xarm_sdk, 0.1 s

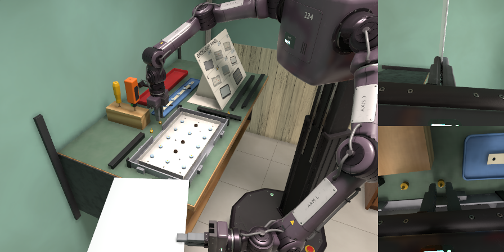R 556 -295 38, 0 0 -100, -68 -74 0, 16. L 627 336 68, 94 -34 0, 0 0 100, 1. Base. Camera 723 747 755, -23 -77 -59, -96 29 -1
right.set_servo_cartesian([556.2, -294.5, 38.0, 179.9, -0.2, -42.6])
right.set_gripper_position(122)
left.set_servo_cartesian([627.4, 335.7, 68.5, 90.0, 0.1, 70.3])
left.set_gripper_position(11)
base.move(0.0, 0.0, 0.0)

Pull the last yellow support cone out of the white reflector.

right.set_servo_cartesian([555.0, -292.4, 74.2, 179.9, -0.1, -40.6])
left.set_servo_cartesian([626.8, 335.4, 69.8, 89.5, 0.1, 70.3])
left.set_gripper_position(0)
